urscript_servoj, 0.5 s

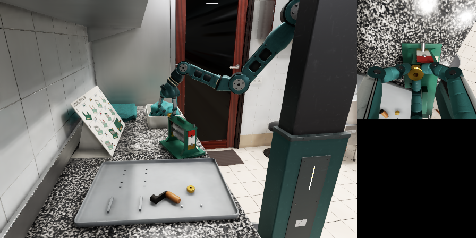R joints -65 28 82 10 -71 166, 279 476 1007, 0 0 -100, -17 -98 0, 23, tips 0 -21 151, 16 9 150, -17 10 151. Torso joints 832. Base. Camera -788 594 1358, 93 -14 -33, -15 -99 1
servoj([-1.1413, 0.4844, 1.4359, 0.1714, -1.2443, 2.8888])
rq_move(215)
set_thumb([0.000, -0.021, 0.151])
set_index([0.016, 0.009, 0.150])
set_middle([-0.017, 0.010, 0.151])
set_torso([0.832])
set_base([0.000, 0.000, 0.0000])

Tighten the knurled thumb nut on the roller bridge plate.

servoj([-1.1223, 0.4971, 1.4192, 0.2672, -1.2699, 2.7420])
rq_move(206)
set_thumb([0.000, -0.024, 0.152])
set_index([0.019, 0.011, 0.151])
set_middle([-0.020, 0.012, 0.152])
set_base([0.000, 0.000, 0.0002])
